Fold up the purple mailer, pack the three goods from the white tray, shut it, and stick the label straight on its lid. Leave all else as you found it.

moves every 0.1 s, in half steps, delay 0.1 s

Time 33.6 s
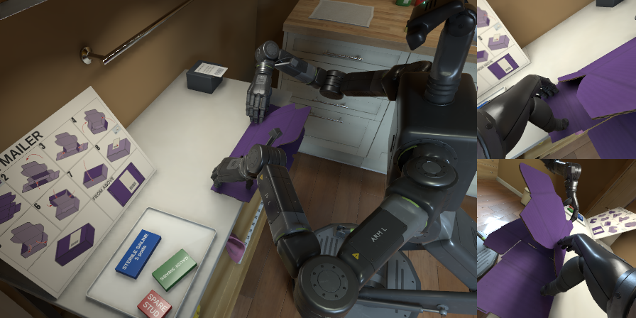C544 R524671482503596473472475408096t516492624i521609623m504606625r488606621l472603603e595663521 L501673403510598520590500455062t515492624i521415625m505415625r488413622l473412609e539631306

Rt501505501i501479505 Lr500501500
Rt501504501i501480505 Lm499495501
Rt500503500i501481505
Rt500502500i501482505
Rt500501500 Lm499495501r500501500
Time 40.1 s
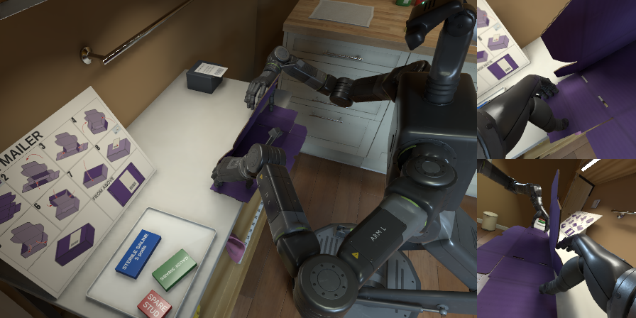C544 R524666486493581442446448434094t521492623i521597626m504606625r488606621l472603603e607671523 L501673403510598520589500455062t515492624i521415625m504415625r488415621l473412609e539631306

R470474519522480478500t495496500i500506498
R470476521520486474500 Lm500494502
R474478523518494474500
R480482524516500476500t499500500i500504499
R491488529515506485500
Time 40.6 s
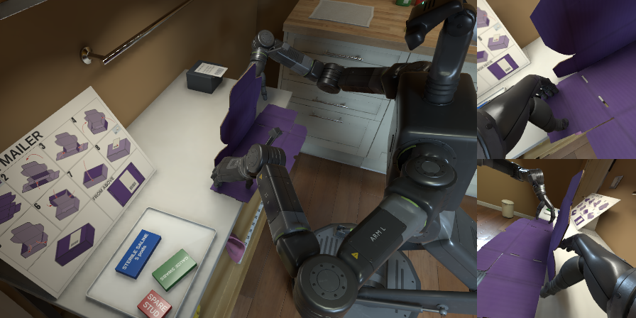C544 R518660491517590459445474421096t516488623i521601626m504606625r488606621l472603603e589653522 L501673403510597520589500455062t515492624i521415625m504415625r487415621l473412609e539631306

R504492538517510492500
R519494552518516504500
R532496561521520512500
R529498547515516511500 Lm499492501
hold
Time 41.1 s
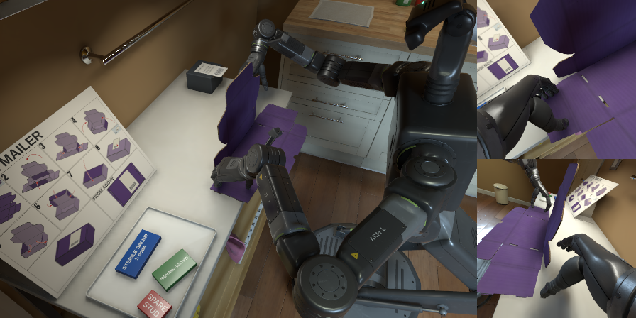C544 R520659502513595471436486425096t515488623i521604625m504606625r488606621l472603603e596651529 L501673403510597520589500455062t515492624i521415625m504415625r487415621l473412609e539631306

hold
hold
R500500500 Lm499493502
R511500511502504502500t500504501i500495501m500495500r500495500l500496502 Lr500499500
R534500539511508505500t500510501i500490501m500490500r500489500l500492504
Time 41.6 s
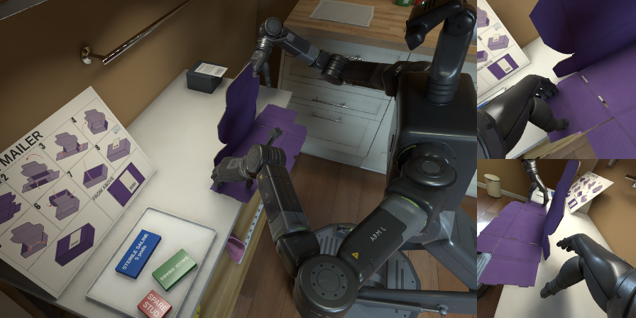C544 R521659504512595472435486425096t515488623i521604625m504606625r488606621l472603603e597651529 L501673403510598520589500455062t515492624i521415625m504415625r487415621l473412609e539631306

R554500557519512510500t500510501i500490500m500488500r500487500l500490505
R559502545521510510500t500512500i500493499m500488500r500487500l500489503
R558506515521506510500t500512500i500492499m500488500r500487500l500488502
R562512480521500510500t500512500i500489500m500488500r499487500l500489501e577506525
R572518457521498508500t500512500i500489500m500488500r499488500l500488500 Lm500493502
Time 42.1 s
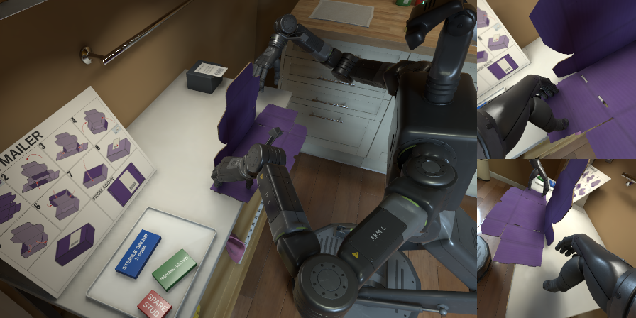C544 R533660513503599486431492429067t515506624i521588625m504588625r488586621l473584609e614653537 L501673403510598520590500455062t515492624i521415625m504415625r487414621l473412609e539631306

R575522447519496506500t500511500i500488500m500488500r500488500l500489500
R561522440517496504500t500510500i500488500m500488500r500488500l500491500
R526518433514498501500t500510500i501488500m500489500r500495500
R488514417512500497500t500509500i501494500m500495500r500496500
R456510394512502497500t500503500i500496500m500497500
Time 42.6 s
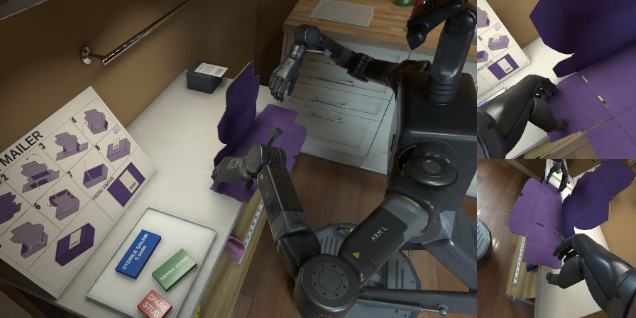C544 R545665499499600501432500427032t515522624i521569626m504569625r487570621l473571609e622655538 L501673403510598520590500456062t515492624i521415625m504414626r487414621l473412609e539630306

R440510375510504497500i500499500
R433508368508504497500t500504499i500496499m500497499 Lm500493501
R438506379506504499500t500501500i500499500m500499500 L502512500
R450506400504502500500t500503500i500499500
R463508425t500500501i500502500
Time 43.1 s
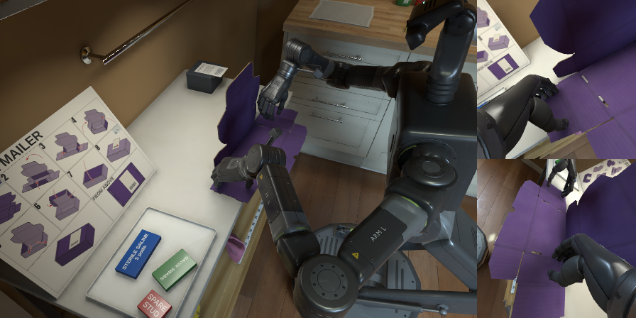C544 R533667474501600508430507428025t515526624i521566625m504567625r487568621l473570609e600657528 L501673403510598520590500455062t515492624i521415625m504415625r487414621l473412609e539630306

R473508444i500501500
R478508456
R483508466
R487510473t500500499
R494510484 Lm499492501
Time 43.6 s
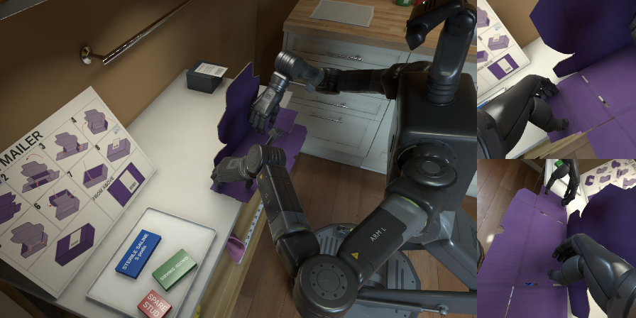C544 R526669459502600508430507429026t515526625i521567625m504567625r487568621l473570609e589658519 L501673403510598520590500456062t515492624i521415625m504415625r487414621l473412609e539631306

R497512492
R500516496 Lm499492502
R500518498
R500522498 Lm499492502
R500518500
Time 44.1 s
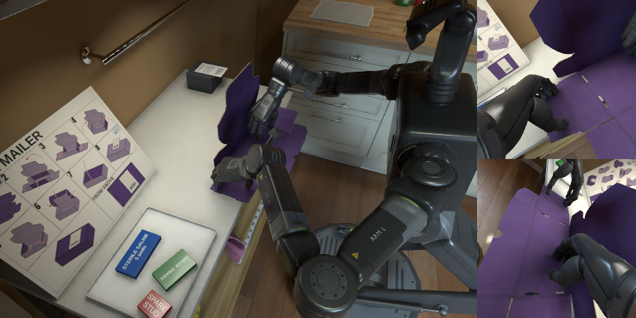C544 R524673457501600508430507429026t515526624i521567625m504567625r487568621l473570609e588660518 L501673403510598520590500455062t515492624i521415625m504415625r487414621l473412609e539631306

R502516502
R502514504
R502514504i500503501
Ri500504501
Rm500501500
R500514504504498498500i500505502 L502512500498498496500
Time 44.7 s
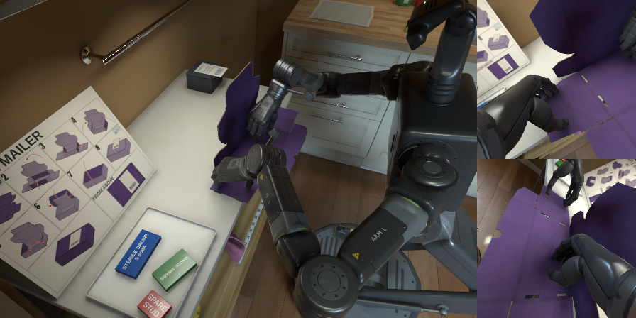C544 R524674456500600507430505429024t515526624i521565624m504567625r487568621l473570609e589661517 L501673403510597520590500455062t515492624i521415625m504414625r487414621l473412609e539631306

R497514506504496498500 Lm499493501
R495514507i500506502 L502512500497496494500
R493514509502496498500i500507502 L500510500497496494500
R491514511502496498500i500508502 L500510500499496494500m498495502
R489514511504496498500i500509502 L500512500500496496500m498496502
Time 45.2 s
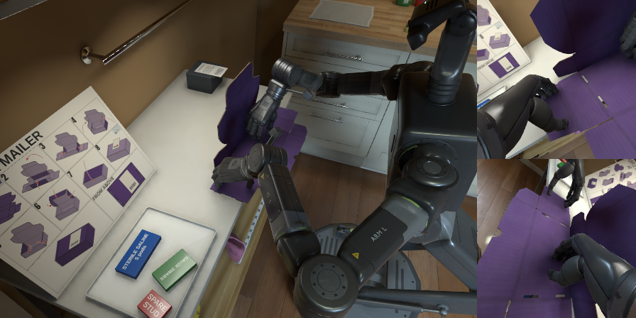C544 R523674456500600507433505426024t515526624i521564624m504568625r487568621l473570609e588661517 L501673403509597520591500458063t515492624i521415625m504413625r487414621l473412609e538631306

R489514509504496498500i500509502 L500512498498496496500
R489514509i500510502 L500512498498494496500
R489514509502496498500 Lm498497501
R487514509i499511502 L500512498498494496500m498498501
R491514509504498500500i499511503
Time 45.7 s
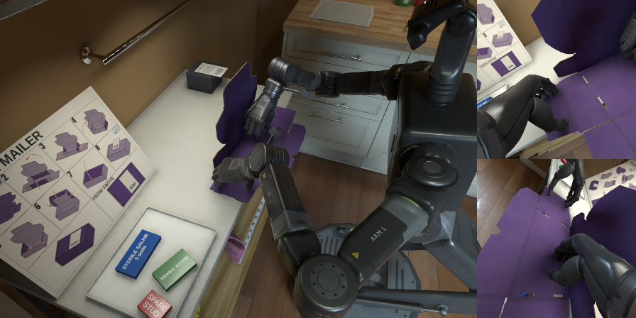C544 R521674457500600507436505424025t515526624i522565625m504568625r487568621l473570609e587660517 L501673403508597521592501461063t515492624i521415625m504412626r487414621l473412609e538631306

R495514507504500500500i499512503 Lm498499501
Lm499500501
Ri499512502
Lm499501501
R496512504i498513502
R498500504 Lm498502501
R505488506502502500500
R519484510496502502500i499511501 Lm498502501
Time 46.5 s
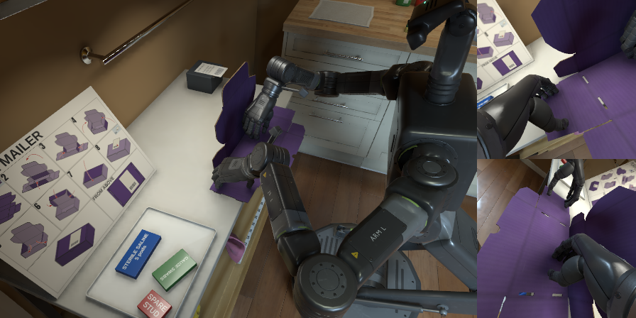C544 R521673458500600508436506424028t515526624i520571627m504568625r487568621l473570609e587659517 L501673403508597521593501462063t515492624i521415625m504413626r487414621l473412609e538631306

R545482526487502509500i501501499 Lm498502501
R579484551474504519500i501492498
R605486570464504526500i501490498
R614490579462504528500
R608494576464504526500
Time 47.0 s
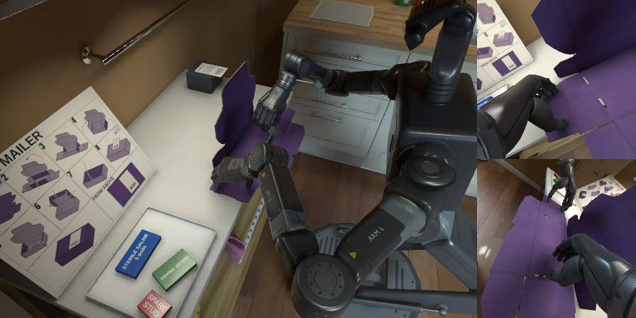C544 R536669467487599490435484426027t515526624i520569625m504568625r487568621l473570609e616666531 L501673403508597521593501462062t515492624i521415625m504414625r487414621l473412609e538631306

R589498566472504519500
R569502554479502514500
R544518536
R524532524 Lm499503500
R507532513
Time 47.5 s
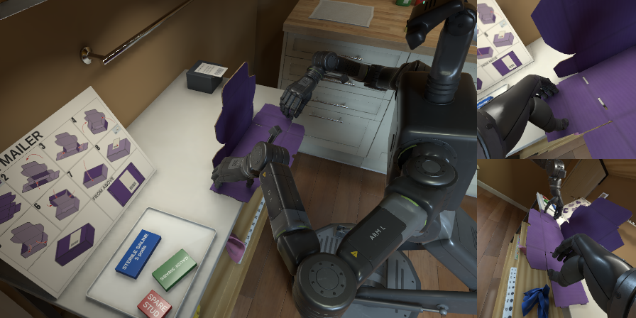C544 R553671480474593473437462432026t515526624i521568625m504568625r487568621l473570609e647662536 L501673403508597521593501462063t515492624i521415625m503413626r487414621l473412609e538631306

R497520508
R489508507
R482502506 Lm499503501
R480498506
R480498506
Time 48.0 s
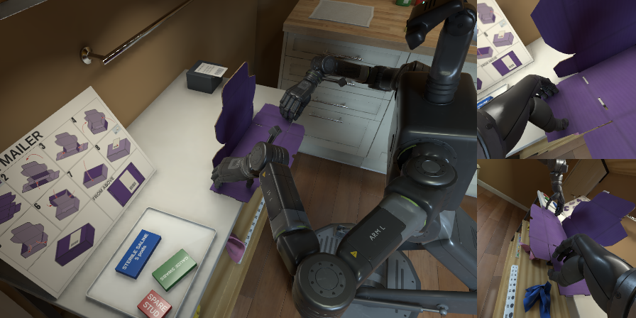C544 R552675483474593473437463432026t515526624i521568625m504568625r487568621l473570609e647663535 L501673403508597521593501462062t515492624i521415625m504414625r487414621l473412609e538631306

R481498508 Lm500504501
R483500508
R488500503
hold
hold
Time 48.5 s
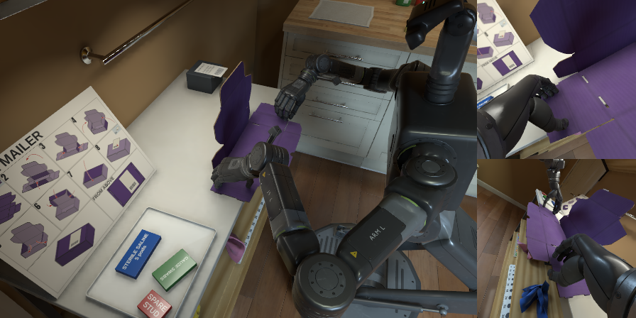C544 R547675484475593473437463432027t515526624i521568625m504568625r487568621l473570609e643665535 L501673403508597521593501462062t515492624i521415625m504415625r487414621l473412609e538631306

Rt499501500 Lm499502501
Rt499501501
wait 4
R504484498t499502499
R505470493
R492466483509500493500 Lm499501501
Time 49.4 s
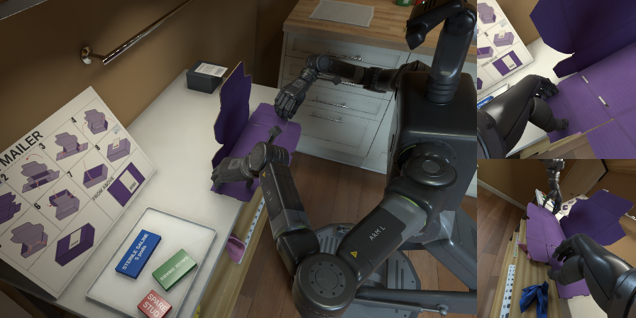C544 R548672484474593473437463432025t514527624i521568625m504568625r487568621l473570609e642664535 L501673403508597521593501462062t515492624i521415625m504415625r487414621l473412609e538631306

R473476470521498484500t500499500e410496501
R443484453536496472500e337508477
R424488439545494468500t501499500e297496455
R413488426545496470500
R414490424536498476500
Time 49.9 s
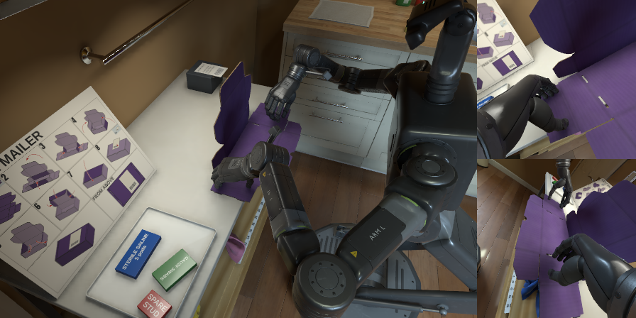C544 R537669475493600496435492425026t515527624i521568625m504568625r487568621l473570609e616664532 L501673403508598521593501462062t515492624i521415625m504415625r487414621l473412609e538631306

R425498427521498488500
R437504434
R455510448
R470512465 Lm499500501
R484514479
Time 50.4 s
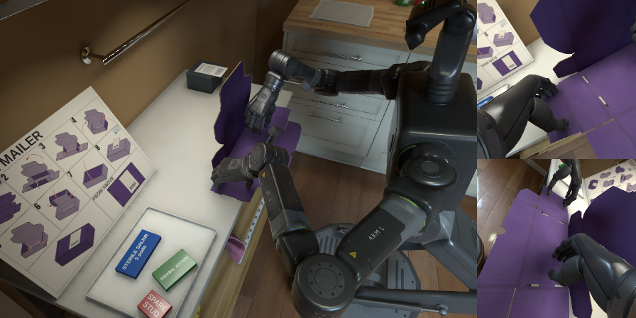C544 R521670460501600509435507424026t515527624i521568625m504568625r487568621l473570609e587659517 L501673403508597521593501462062t515492624i521415625m504415625r487414621l473412609e538631306

R493518491 Lm498500501
R500522496500500500500
R502524498
R502518498
Lm499500501
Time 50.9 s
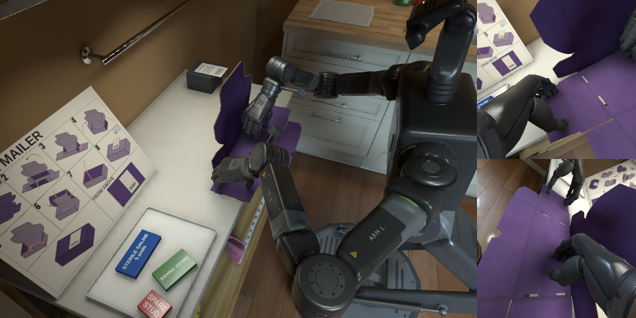C544 R520674458500600508435506424025t515527624i520566624m504568625r487568621l473570609e587661516 L501673403508597521593501462062t515492624i521415625m504414625r487414621l473412609e538631306

hold
R504514504i501503502
hold
R504516504i501504502 L504512498e500494500
Ri501505502 L504512498497500494500e500492500
Re512498499 L504514498e502490502
Ri501506502e516494496 Le504488502
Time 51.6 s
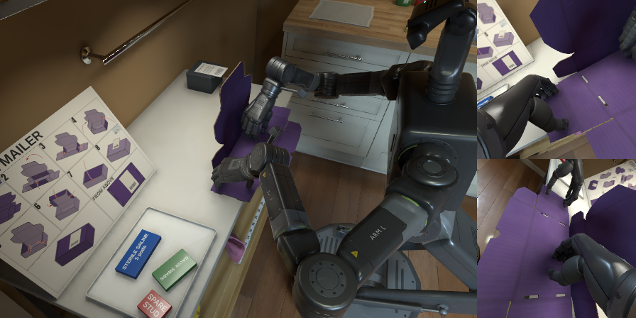C544 R520674458499600508435505424024t515527624i521565625m504568625r487568621l473570609e588660516 L501673403508597521593501462062t515492624i521415625m504414625r487414621l473412609e538629306

Re520486496 Le506484503
R504520502i501506502e522484494 Le506480503
Ri501507502e525480492 Le508476503
Re527476491 Lr501501501e509474505
Ri501508502e527472489 Le509472505
